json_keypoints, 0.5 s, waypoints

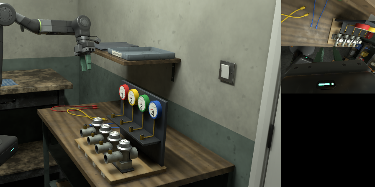R 493 226 322, 22 -32 -92, 77 -52 36, 30. Base. Camera 954 -1321 648, -12 96 -27, 99 13 5
{"arm": {"points": [467.0, 263.9, 432.3, 473.4, 239.0, 312.4, 512.3, 212.5, 330.6]}, "base": [0.0, 0.0, 0.000]}

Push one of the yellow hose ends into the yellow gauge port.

{"arm": {"points": [438.0, 311.0, 349.0, 458.7, 269.7, 235.4, 505.3, 271.0, 254.6]}, "base": [0.2, -0.1, 0.000]}
